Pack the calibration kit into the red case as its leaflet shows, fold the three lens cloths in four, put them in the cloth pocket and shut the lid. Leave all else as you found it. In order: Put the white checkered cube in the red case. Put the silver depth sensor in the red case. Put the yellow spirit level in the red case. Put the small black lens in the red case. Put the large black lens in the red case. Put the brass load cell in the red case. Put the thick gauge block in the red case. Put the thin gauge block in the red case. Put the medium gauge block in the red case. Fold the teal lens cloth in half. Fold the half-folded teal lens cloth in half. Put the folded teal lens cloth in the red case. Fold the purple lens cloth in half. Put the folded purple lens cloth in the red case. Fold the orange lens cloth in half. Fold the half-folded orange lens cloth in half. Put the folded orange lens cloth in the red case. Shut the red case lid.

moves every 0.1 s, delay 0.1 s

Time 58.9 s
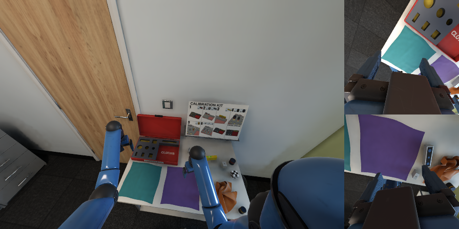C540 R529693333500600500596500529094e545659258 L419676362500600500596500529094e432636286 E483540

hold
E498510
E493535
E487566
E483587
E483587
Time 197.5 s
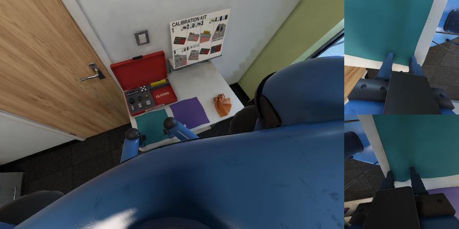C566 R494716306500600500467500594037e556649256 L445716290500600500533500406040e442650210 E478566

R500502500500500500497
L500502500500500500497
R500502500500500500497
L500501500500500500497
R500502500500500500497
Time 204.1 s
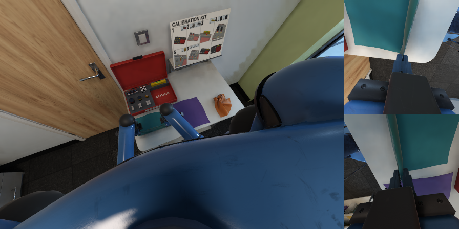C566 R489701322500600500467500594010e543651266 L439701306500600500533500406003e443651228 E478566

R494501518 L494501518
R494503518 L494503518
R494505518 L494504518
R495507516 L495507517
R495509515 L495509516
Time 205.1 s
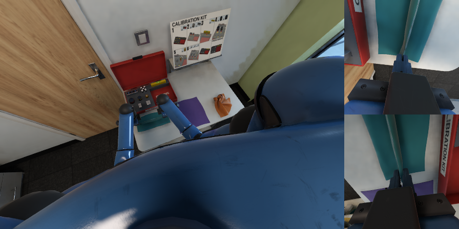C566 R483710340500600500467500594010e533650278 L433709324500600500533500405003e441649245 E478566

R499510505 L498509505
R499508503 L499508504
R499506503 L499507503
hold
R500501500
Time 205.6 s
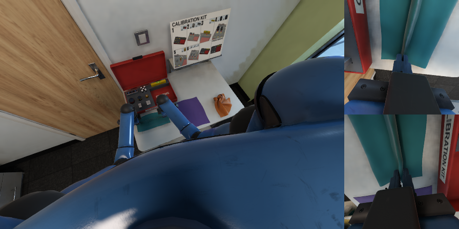C566 R483714342500600500467500594010e532650280 L433714326500600500533500405003e441649247 E478566

hold
hold
R500499500500500500520 L500500500500500500527
hold
hold
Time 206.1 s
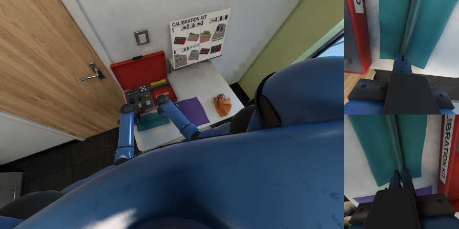C566 R483714342500600500467500594010e532650280 L433714326500600500533500405012e441649247 E478566

hold
R500500500
hold
hold
hold
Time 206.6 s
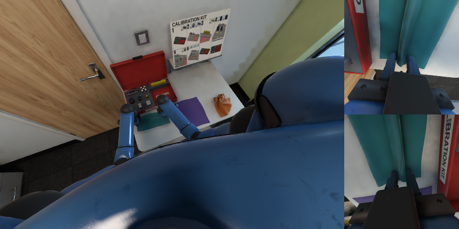C566 R483714342500600500467500594030e532650280 L433714326500600500533500405030e441649247 E478566

hold
hold
hold
R498500503 L499500502
R497500507 L498500505
R496499510 L497500507
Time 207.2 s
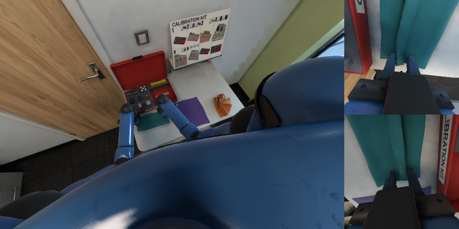C566 R482714344500600500467500594030e531649281 L432714327500600500533500405030e440648248 E478566

R496499511 L497499508
R495499512 L497499509
R496499511 L497499507
R496497509 L498497506
R497495507 L498494505
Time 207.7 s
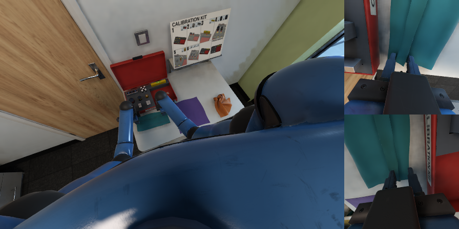C566 R479714350500600500467500594030e528648286 L431713331500600500533500405030e440647252 E478566

R498491505 L498491503
R499487504 L499487502
R499483502 L500483501
R500482500 L500482501
R500484499 L500484500
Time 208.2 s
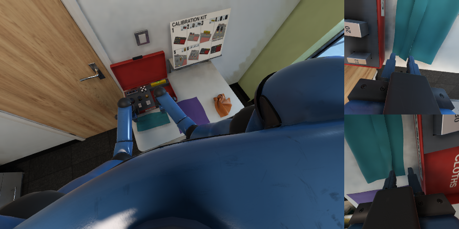C566 R479706352500600500467499594030e527647287 L430706333500600500533500405030e439647253 E478566

R500488499 L500488499
R500494500 L500494499
L500498500
hold
hold
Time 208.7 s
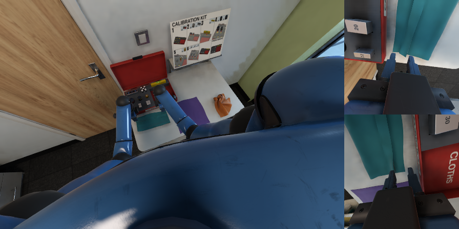C566 R479703351500600500467500594030e527647287 L430703333500600500533500405030e439647253 E478566

R500499499500502500520 L501500500500498500520
R500499498500505500500 L502500499500496500500
R500500496500507500500 L502500498500494500500
R500500496500508500500 L502500498500492500500
R501500496500509500500 L503500498500490500500
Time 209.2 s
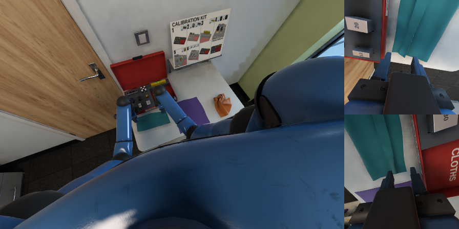C566 R479703350500600500477500597050e527648287 L431703332500600500541500409050e440647253 E478566

R501500495500511500500 L503501497500489500500
R500501494500513500500 L504501497500488500500
R500501493500515500500 L504500497500486500500
R500500493500516500500 L504500497500484500500
R500500492500517500500 L505501496500483500500
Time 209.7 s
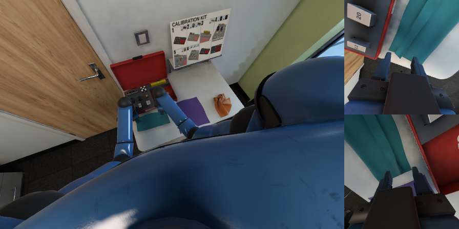C566 R479704347500600500499500600050e528648285 L433703331500600500560500420050e440648251 E478566

R500501492500518500500 L505501496500483500500
R501501492499518500500 L505501496500483500500
R501500492499518500500 L505501496500483500500
R500500492500518500500 L505501496500483500500
R500501491500517500500 L505501496500482500500
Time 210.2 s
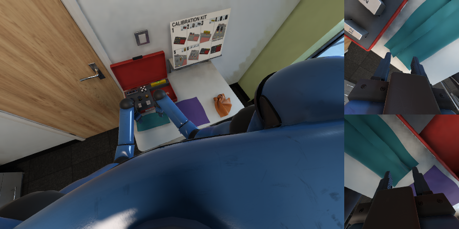C566 R479704343500600500537500593050e530649281 L436704328500600500585500447050e441648249 E478566

R500501491500517500500 L505501496500482500500
R500500492500518500500 L505501496500483500500
R501501492500518500500 L505501496500483500500
R501501493500518500500 L505501496500483500500
R500501493500518500500 L505501497500483500500
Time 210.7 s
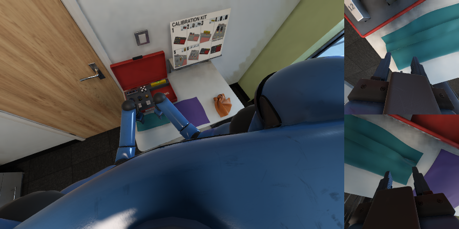C566 R479705338500600500566500575050e532650278 L438705326500600500598500479050e442649246 E478566

R500501494500518500500 L504501497500483500500
R500502494500517500500 L503502497501483500500
R500503495500516500500 L503502498501484500500
R500505495500515500500 L503502498500485500500
R501510495500513500500 L503505497500487500500
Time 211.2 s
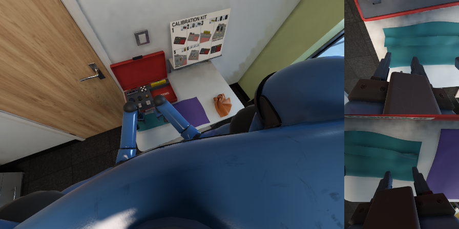C566 R479706335500600500586500550050e533650277 L440706325499600501599500510050e442649245 E478566

R501514495500512500500 L504510496500489500500
R500515497500510500500 L504514497500490500500
R500514499500508500500 L502517499500491499500
R500511500500507500500 L500516500500493499500
R500508500500506500500 L500513500500495500500
